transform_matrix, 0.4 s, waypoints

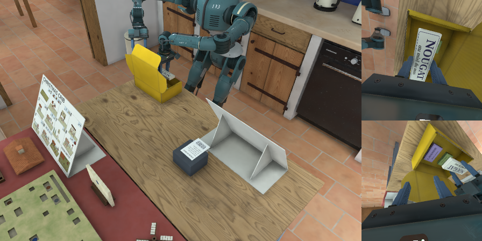R 533 -157 999, 36 39 -85, -65 75 7, 60. L 503 18 922, 6 -5 -100, 100 1 6, 44. Base. Camera 1384 1035 1816, -51 -51 -69, -71 71 0
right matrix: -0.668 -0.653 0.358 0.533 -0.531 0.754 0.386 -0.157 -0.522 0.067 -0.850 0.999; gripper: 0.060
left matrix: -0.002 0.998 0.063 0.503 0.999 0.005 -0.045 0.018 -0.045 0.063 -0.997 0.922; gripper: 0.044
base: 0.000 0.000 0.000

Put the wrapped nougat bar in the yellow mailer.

right matrix: -0.279 -0.950 0.142 0.575 -0.749 0.308 0.587 -0.203 -0.602 0.058 -0.797 1.034; gripper: 0.054
left matrix: -0.001 0.998 0.066 0.515 0.999 0.004 -0.050 -0.007 -0.050 0.066 -0.997 0.862; gripper: 0.034
